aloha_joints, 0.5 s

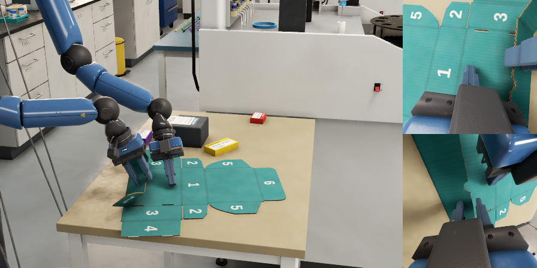R joints -24 -1 89 -4 -64 -79, 479 -50 51, 39 10 -91, 88 23 40, 28. L joints -13 14 59 36 -52 -83, 549 4 21, 29 -54 -79, -95 -26 -18, 0. Torso joints 802. Base. Camera 949 -1414 746, -20 91 -37, 98 21 -1
[-0.223, 0.242, 1.035, 0.625, -0.907, -1.445, 0.00, -0.425, -0.024, 1.557, -0.074, -1.125, -1.385, 0.30, 0.802, 0.000, 0.000, 0.000]

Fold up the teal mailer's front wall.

[-0.230, 0.262, 0.965, 0.631, -0.886, -1.461, 0.00, -0.394, -0.049, 1.724, -0.031, -1.445, -1.432, 0.70, 0.802, 0.000, 0.000, 0.000]
